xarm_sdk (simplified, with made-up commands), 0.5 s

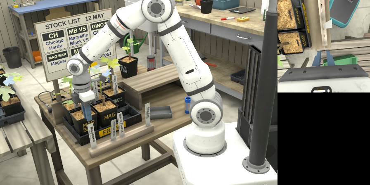R 504 -133 187, -2 2 -100, -46 89 2, 18. Base. Camera 353 945 822, -5 -89 -45, -99 9 -7
arm.set_servo_cartesian([503.7, -132.6, 187.5, 178.7, -0.4, -152.4])
arm.set_gripper_position(140)
base.move(0.0, 0.0, 0.0)

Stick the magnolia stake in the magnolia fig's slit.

arm.set_servo_cartesian([500.8, -129.5, 143.9, 178.7, -0.4, -152.4])
base.move(-0.1, 0.0, 0.0)
